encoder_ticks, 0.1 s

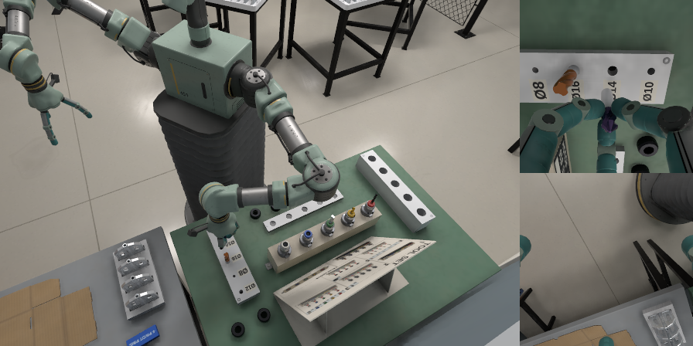R joints -25 134 20 118 -78 75 107, 397 -336 318, 0 0 -100, 0 100 0, 142, tips 0 -82 147, 71 41 147, -71 41 147. L joints 77 60 -91 120 -132 100 -65, 410 296 117, 0 0 -100, -7 -100 0, 10, tips 0 14 146, 9 -5 146, -12 -7 146. Torso joints 415. Base. Camera 724 598 1044, -52 -28 -80, -49 87 1
1769,3573,2275,3390,1155,2899,3262,142,0,-82,147,71,41,147,-71,41,147,2929,2735,1017,3409,542,3188,1311,10,0,14,146,9,-5,146,-12,-7,146,415,0,0,2048

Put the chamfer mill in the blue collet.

1769,3574,2275,3391,1155,2899,3262,142,0,-82,147,71,41,147,-71,41,147,2973,2832,1028,3456,575,3220,1260,0,0,10,144,3,-2,143,-5,-3,142,415,0,0,2048
